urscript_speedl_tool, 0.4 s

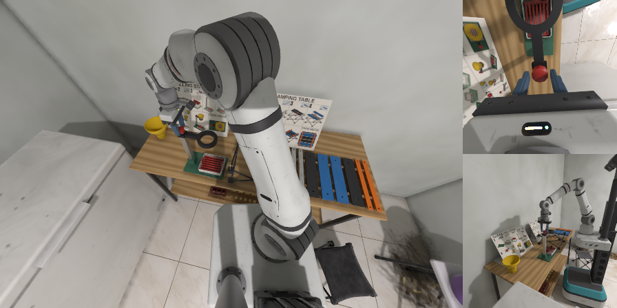R -224 497 465, 0 100 0, -21 0 -98, 42. Base. Camera 790, 0 83 55, 100 0 0

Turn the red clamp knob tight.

speedl(in_tool([0.000, 0.004, 0.002, 0.01, 0.00, -2.07]), a=5)
rq_move(157)
set_base([0.000, 0.000, 0.000])
